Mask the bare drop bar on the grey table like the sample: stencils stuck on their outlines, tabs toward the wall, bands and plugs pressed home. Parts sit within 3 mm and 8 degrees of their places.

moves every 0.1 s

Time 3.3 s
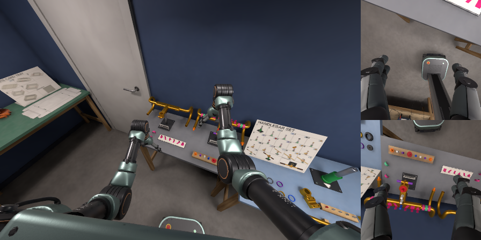C547 R548638369500600500401500511126t500425646i512574647m488574647e548607293 L451679352500600500599500489126t500575645i512426647m488426647e442631274 E506547

R500499498 L500499499
R504506494501500502500 L499500490
R509516487503500505500 L496502475500501500500
R515528475504501508500 L494506457500503500500
R518535463505501509500 L492508443500504499500
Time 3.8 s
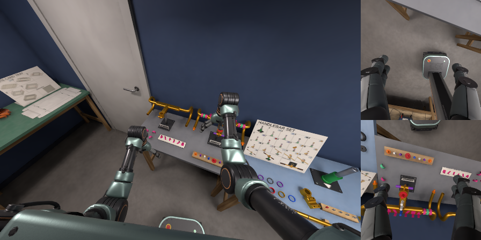C548 R552647362492600504401492512126t500425646i512574647m488574647e551614287 L449681341500600500599500486126t500575645i512426647m488426647e441634264 E506547

R519538454505501507500 L490509434500504499500
R517537449505501504500 L489509431500504499500
R515533446 L489509432499504500500
R513530445501500500500 L489510434499504500500
R512526446500500499500 L490510436499504499500
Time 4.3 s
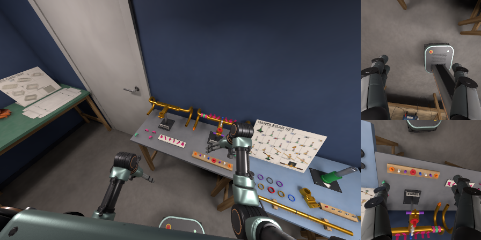C547 R560664337487599510402486512126t500425646i512574647m488574647e558632260 L443686308501600500598499479126t500575645i512426647m488426647e431634233 E506547

R511525445499500498500 L490510436499504499500
R511523443498499497500 L491508441499503500500
R510522442497499497500 L492506451499503500500
R510521441497499498500 L495505464
R511521442498499498500 L496503477
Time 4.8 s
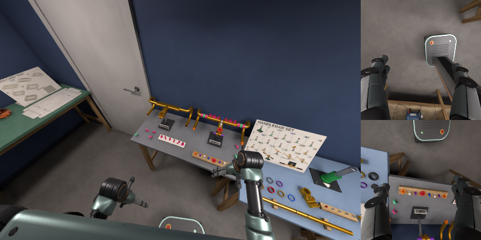C547 R565676308491599507401491511126t500425646i512574647m488574647e562636231 L439690283502600498597498475126t500575645i512426647m488426647e421623208 E506547

R511520443498498497500 L498501487500501500500
R510519443497498497500
R510519442496498498500
R510519441496497498500
R509516448497497498500
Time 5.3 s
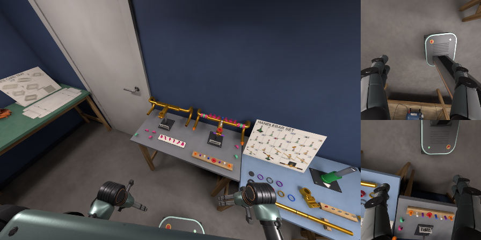C547 R570686278496600501400496507126t500425646i512574647m488574647e571629201 L439690281502600498596498474126t500575645i512426647m488426647e419621205 E506547

R507514455498498498500
R505510468498499498500
R503506480
R502503489
hold
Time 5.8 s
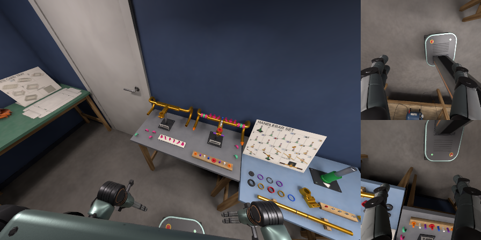C547 R573690266498600499400498506126t500425646i512574647m488574647e576621188 L439690281502600498596498474126t500575645i512426647m488426647e419621206 E506547

hold
hold
hold
B503501497
B512503488
B525506475
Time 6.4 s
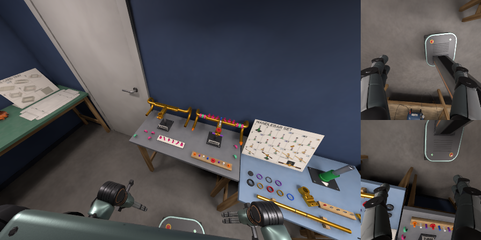C547 R572690267498600499400498506126t500425646i512574647m488574647e576621190 L439690282502600499596498474126t500575645i512426647m488426647e419621206 E506547

B538509462
R499501507499499500500 B548512452
B557513444
B564514437
B567514434
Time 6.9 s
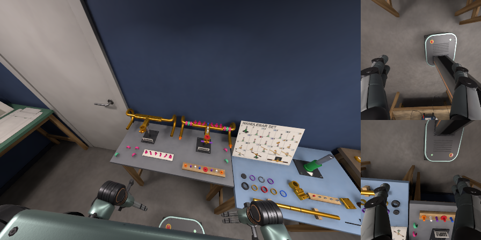C547 R573690266498600499400498505126t500425646i512574647m488574647e578621187 L439690281502600498596498474126t500575645i512426647m488426647e421621201 E506547

B565514434
R502500499 B562513437
B559513440
B551511449
B540509460
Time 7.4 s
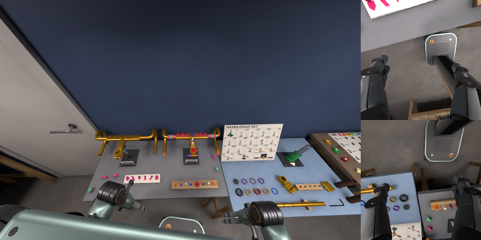C548 R573690265498600498400498505126t500425646i512574647m488574647e577620185 L439690280502600498596498474126t500575645i512426647m488426647e420621201 E506547

B529507471
B517505482
hold
hold
hold
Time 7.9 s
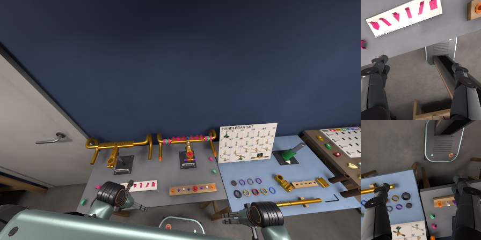C547 R572690265498600499400498505126t500425646i512574647m488574647e576620188 L439690281502600498596498474126t500575645i512426647m488426647e419621205 E506547

hold
hold
hold
hold
hold
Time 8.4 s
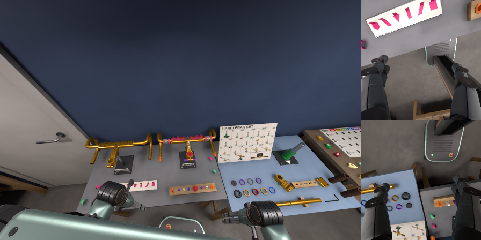C547 R572690265498600499400498505126t500425646i512574647m488574647e576621187 L439690281502600498596498474126t500575645i512426647m488426647e419621205 E506547

hold
L498502504500510500500t500497500i500504500m500504500
L496506510500522500500t500488500i500512500m500512500
L494510517500534500500t500488500i500512500m500512500
L492513521500542499500t500490500i500511500m500511500
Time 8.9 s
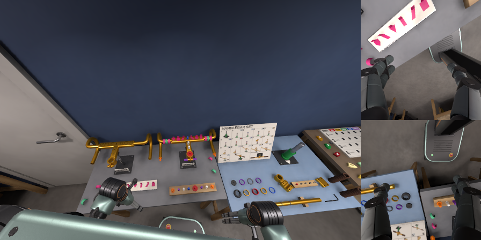C547 R572690266498600499400498505126t500425646i512574647m488574647e575621188 L437693286501600498582498442108t500564646i512438647m488438647e418623210 E506547

L491514523500546499500t500493500i500511500m500511500
L491514523501547499500t500494500i500511500m500511500
L491514523501548499500t500495500i500504500m500504500
L491514522501547499500t500494500i500504500m500504500
L491514522500547499500t500498500
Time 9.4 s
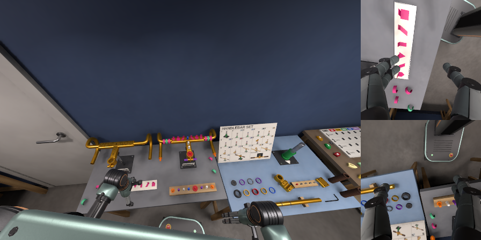C547 R572690266498600499400498505126t500425646i512574647m488574647e576621188 L432701297501600497512497401089t500555646i512448647m488448647e416628221 E506547

L491514522500547499500t500486501i500515500m500515500
L491513523501547499500t500497500i500501500m500501500
L491513522501546499500t500493500i500505500m500505500
L493511518501540500500t500503499i500494500m500494500
L494509514501532500500
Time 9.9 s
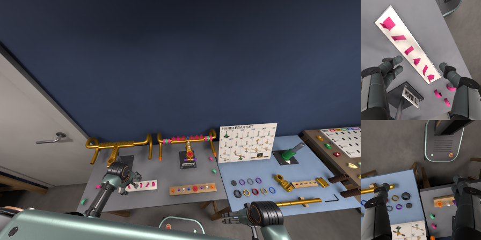C547 R573690266498600499400498505126t500425646i512574647m488574647e576621188 L428707308500600497440498420078t500549646i512453647m488453647e417631232 E506547

L496506510500523500500
L498503506500514500500
L499501503500507500500
hold
hold
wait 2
